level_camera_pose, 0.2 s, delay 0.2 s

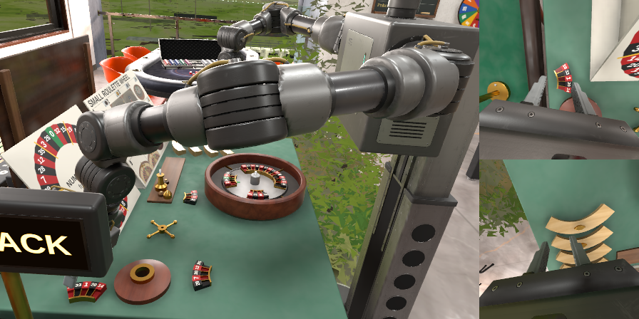R -18 439 1262, 0 100 0, -2 0 -100, 41. L -264 488 473, -29 95 -9, 27 17 95, 50. Base. Camera 557, 3 45 89, 100 -6 0
R496610565500600500498500400041 L434622368471595491527517595050 B500500500

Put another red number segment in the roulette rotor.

L433622370497600498494502600050
